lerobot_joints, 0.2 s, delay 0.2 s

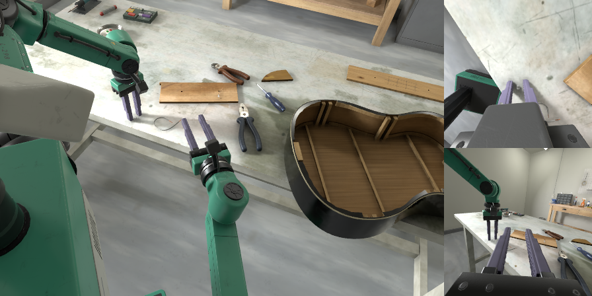R joints 46 7 -81 83 -29 14 -105, 377 294 156, 4 100 0, 100 -4 0, 30. L joints 25 120 -59 114 106 -53 111, 269 525 12, 0 0 -100, 92 40 0, 20. Torso joints 667. Camera 195 -242 714, 29 59 -75, 92 -39 5
{"right_j1.pos": 46.0, "right_j2.pos": 7.1, "right_j3.pos": -81.3, "right_j4.pos": 83.2, "right_j5.pos": -28.6, "right_j6.pos": 14.2, "right_j7.pos": -105.5, "right_grip.pos": 37, "left_j1.pos": 25.2, "left_j2.pos": 119.5, "left_j3.pos": -59.4, "left_j4.pos": 113.7, "left_j5.pos": 106.0, "left_j6.pos": -52.9, "left_j7.pos": 110.6, "left_grip.pos": 25, "t1.pos": 666.9}

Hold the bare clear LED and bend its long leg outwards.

{"right_j1.pos": 46.0, "right_j2.pos": 7.1, "right_j3.pos": -81.3, "right_j4.pos": 83.3, "right_j5.pos": -28.7, "right_j6.pos": 14.2, "right_j7.pos": -105.5, "right_grip.pos": 37, "left_j1.pos": 27.3, "left_j2.pos": 122.6, "left_j3.pos": -57.5, "left_j4.pos": 114.5, "left_j5.pos": 109.0, "left_j6.pos": -56.6, "left_j7.pos": 109.0, "left_grip.pos": 25, "t1.pos": 666.9}
